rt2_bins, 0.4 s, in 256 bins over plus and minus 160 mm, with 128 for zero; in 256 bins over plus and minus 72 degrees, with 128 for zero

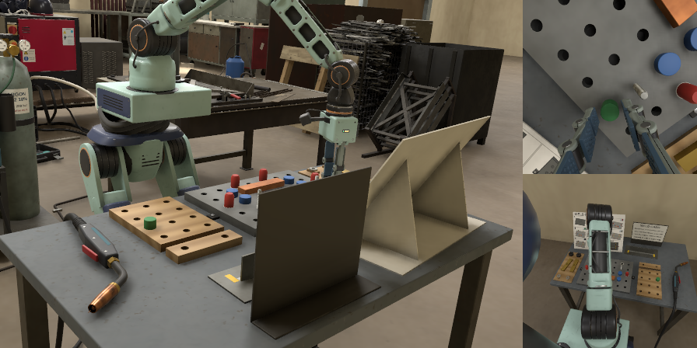R 579 186 58, 0 0 -100, -90 43 0, 36. Base. Camera 1393 -827 488, -69 65 -31, 67 74 7

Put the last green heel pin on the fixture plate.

0 119 88 169 128 128 128 184 128 128 128
